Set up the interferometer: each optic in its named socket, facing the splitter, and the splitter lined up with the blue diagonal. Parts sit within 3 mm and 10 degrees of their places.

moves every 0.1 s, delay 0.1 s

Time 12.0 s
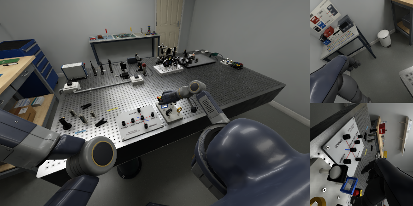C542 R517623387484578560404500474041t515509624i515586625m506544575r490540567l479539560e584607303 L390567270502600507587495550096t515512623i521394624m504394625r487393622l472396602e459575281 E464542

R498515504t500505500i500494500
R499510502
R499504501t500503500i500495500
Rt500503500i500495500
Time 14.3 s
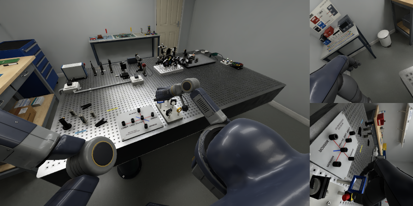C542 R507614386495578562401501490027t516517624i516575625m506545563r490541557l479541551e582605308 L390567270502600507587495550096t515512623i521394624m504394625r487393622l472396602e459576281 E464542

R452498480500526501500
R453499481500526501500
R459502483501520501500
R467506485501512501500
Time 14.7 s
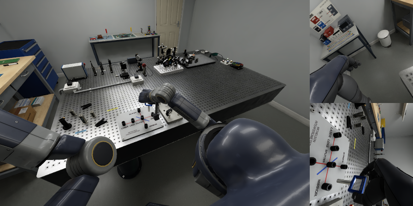C542 R488614378517579559404500527027t516517624i516575625m506545563r490542556l478542551e569607319 L390567270502600507587495550096t515512623i521394624m504394625r487393622l472396602e459576281 E464542

R482511491
R494515496
R499510498
hold
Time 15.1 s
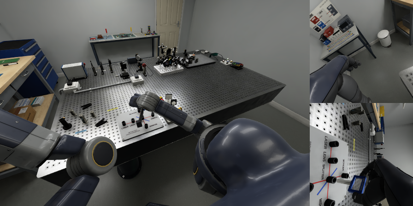C542 R479618374523578558407499537027t516517624i516575625m506545563r490542556l478542551e560610321 L390567270502600507587495550096t515512623i521394624m504394625r487393622l472396602e460576281 E464542

hold
hold
R500501499
R501503499500501500500
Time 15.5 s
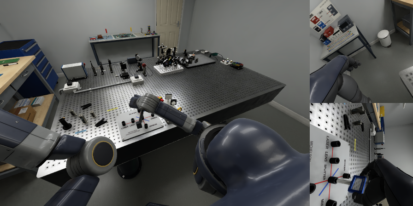C542 R478619374522578558407499537027t516517624i516575625m506545563r490542556l478542551e560610321 L390567270502600507587495550096t515512623i521394624m504394625r487393622l472396602e459576281 E464542

R501504499
R500504499
R500505499
R500505498
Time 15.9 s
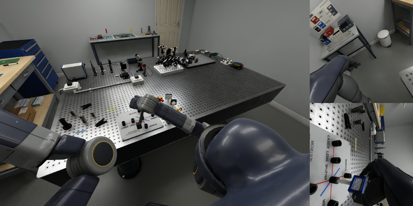C542 R479621374523579558407499538027t516517624i516575625m506545563r490542556l478542551e560611320 L390567270502600507587495550096t515512623i521394624m504394625r487393622l472396602e459576281 E464542

R500505498
R500504498
R500504499
R500505499e502500499
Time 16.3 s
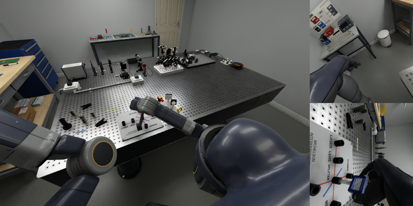C542 R479624374523579558407499538027t516517624i516575625m506545563r490542556l478542551e560613318 L390567270502600507587495550096t515512623i521394624m504394625r487393622l472396602e459576281 E464542

R500505498
R500504498
R500505498
R500504499
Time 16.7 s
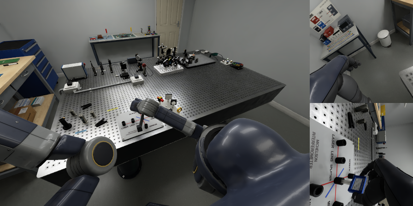C542 R479626374523579558407499538027t516517624i516575625m506545563r490542556l478542551e561613317 L390567270502600507587495550096t515512623i521394624m504394625r487393622l472396602e459576281 E464542

R500502499
hold
hold
R500500499t501511498i500488498r500501500
Rt500503500i500497500r500501500
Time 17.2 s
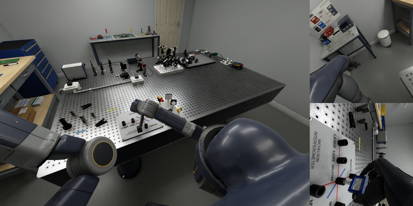C542 R479628374523579558407499538027t515517624i516575625m506545563r490542556l478542551e561614316 L390567270502600507587495550096t515512623i521394624m504394625r487393622l472396602e459576281 E464542

Rt500499500i500501500r500499500
R500500499t500498500i501502500r500499500
Rt500497500i500503500
Rt500495500i500505500m500500501r500500501l500500501
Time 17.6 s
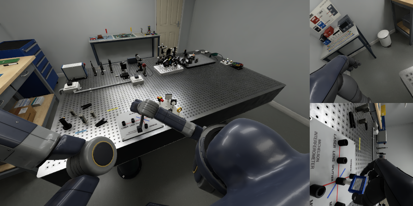C542 R479628374523579558407499538031t515515624i516577625m506545563r490542556l478542551e561614316 L390567270502600507587495550096t515512623i521394624m504394625r487393622l472396602e459576281 E464542

Rt500491500i500509500m500499505r500500503l501498503
R500497497t500493500i500508500m500498507r500499503l500499504
R499490495t500496500m500499507r500499507l501498506
R499482493m500500506
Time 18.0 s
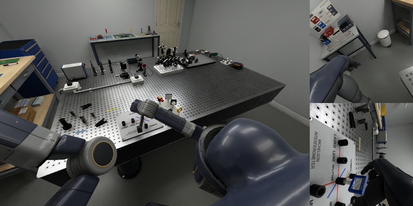C542 R479627374523579557407499538042t515507624i515586625m506543569r490541559l478540554e561614316 L390567270502600507587495550096t515512623i521394624m504394625r487393622l472396602e459576281 E464542

R501474492l500499504
R506472493500499500500r500500502l500500502
R518475499500498500500m500500501r500500502l500500502
R530481506500496500500e525491494
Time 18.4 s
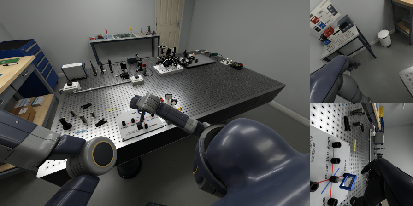C542 R480617371522579558407499536043t515507624i515586625m506544573r490541564l478539558e561611320 L390568270502600507587495550096t515512623i521394624m504394625r487393622l472396602e460576281 E464542

R542487513500493500500e536492484
R549493517499490500500
R552498520499489500500
R552500521499489500500
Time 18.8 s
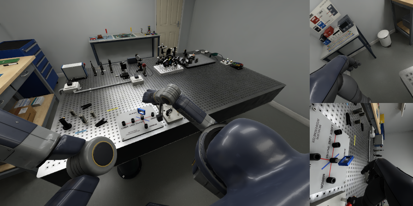C542 R499613378515579559403499525043t515507624i515586625m506543574r490541566l479539560e574608313 L390567270502600507587495550096t515512623i521394624m504394625r487393622l472396602e459576281 E464542

R552501522499489500500
R551503522499489500500
R549506521499490499500
R543508519499493499500
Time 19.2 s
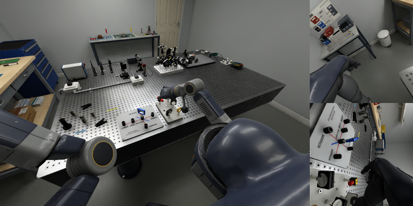C542 R521614388506580560400500510043t515507624i515586625m506543574r490541566l479539560e585606303 L390567270502600507587495550096t515512623i521394624m504394625r487393622l472396602e459576281 E464542

R529509514500496500500e505496498
R516508509
R506505503
hold
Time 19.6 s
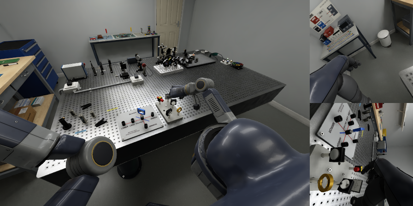C542 R532618394502580560400500505043t515507624i515586625m506543574r490541566l479539560e587604301 L390567270502600507587495550096t515512623i521394624m504394625r487393622l472396602e459575281 E464542

R499499498
hold
R500500499t500505500i500495500
R500506501
R499513504500500499500t500505500i500495500
